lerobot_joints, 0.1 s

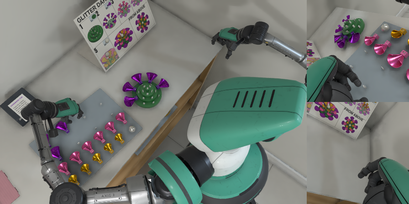R joints 105 103 -66 138 -92 80 -143, 388 -331 1033, -1 -1 -100, 100 -1 -1, 52, tips 15 1 125, 15 92 126, 6 43 74, -10 40 66, -22 39 59. L joints 97 68 -86 80 125 -83 -82, 513 334 901, 1 -1 -100, 4 100 -1, 12, tips 15 -28 125, 15 -66 125, 6 -43 74, -10 -40 66, -22 -39 60. Torso joints 190. Camera 27 384 1938, 31 -32 -89, -59 -80 8
{"right_j1.pos": 104.7, "right_j2.pos": 102.7, "right_j3.pos": -65.8, "right_j4.pos": 137.5, "right_j5.pos": -91.7, "right_j6.pos": 79.9, "right_j7.pos": -143.4, "right_grip.pos": 54, "right_thumb_x.pos": 14.6, "right_thumb_y.pos": 1.2, "right_thumb_z.pos": 124.8, "right_index_x.pos": 15.0, "right_index_y.pos": 92.2, "right_index_z.pos": 125.9, "right_middle_x.pos": 6.2, "right_middle_y.pos": 43.5, "right_middle_z.pos": 74.5, "right_ring_x.pos": -9.8, "right_ring_y.pos": 40.2, "right_ring_z.pos": 65.9, "right_little_x.pos": -21.5, "right_little_y.pos": 39.3, "right_little_z.pos": 59.5, "left_j1.pos": 97.4, "left_j2.pos": 67.9, "left_j3.pos": -86.2, "left_j4.pos": 80.3, "left_j5.pos": 125.4, "left_j6.pos": -83.3, "left_j7.pos": -82.1, "left_grip.pos": 12, "left_thumb_x.pos": 14.7, "left_thumb_y.pos": -27.8, "left_thumb_z.pos": 124.5, "left_index_x.pos": 15.0, "left_index_y.pos": -65.9, "left_index_z.pos": 125.2, "left_middle_x.pos": 6.4, "left_middle_y.pos": -43.1, "left_middle_z.pos": 73.9, "left_ring_x.pos": -10.1, "left_ring_y.pos": -40.3, "left_ring_z.pos": 66.0, "left_little_x.pos": -21.6, "left_little_y.pos": -39.1, "left_little_z.pos": 59.5, "t1.pos": 189.9}

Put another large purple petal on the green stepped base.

{"right_j1.pos": 104.7, "right_j2.pos": 102.7, "right_j3.pos": -65.9, "right_j4.pos": 137.5, "right_j5.pos": -91.8, "right_j6.pos": 79.8, "right_j7.pos": -143.5, "right_grip.pos": 54, "right_thumb_x.pos": 15.3, "right_thumb_y.pos": 1.0, "right_thumb_z.pos": 124.1, "right_index_x.pos": 14.9, "right_index_y.pos": 92.3, "right_index_z.pos": 125.9, "right_middle_x.pos": 6.3, "right_middle_y.pos": 43.5, "right_middle_z.pos": 74.6, "right_ring_x.pos": -9.9, "right_ring_y.pos": 40.3, "right_ring_z.pos": 66.4, "right_little_x.pos": -21.2, "right_little_y.pos": 39.1, "right_little_z.pos": 59.9, "left_j1.pos": 95.7, "left_j2.pos": 70.9, "left_j3.pos": -85.5, "left_j4.pos": 77.0, "left_j5.pos": 124.7, "left_j6.pos": -81.1, "left_j7.pos": -79.8, "left_grip.pos": 12, "left_thumb_x.pos": 14.5, "left_thumb_y.pos": -27.7, "left_thumb_z.pos": 124.4, "left_index_x.pos": 14.8, "left_index_y.pos": -66.1, "left_index_z.pos": 125.2, "left_middle_x.pos": 6.2, "left_middle_y.pos": -43.2, "left_middle_z.pos": 73.4, "left_ring_x.pos": -10.1, "left_ring_y.pos": -40.5, "left_ring_z.pos": 65.5, "left_little_x.pos": -21.2, "left_little_y.pos": -39.1, "left_little_z.pos": 59.2, "t1.pos": 190.1}
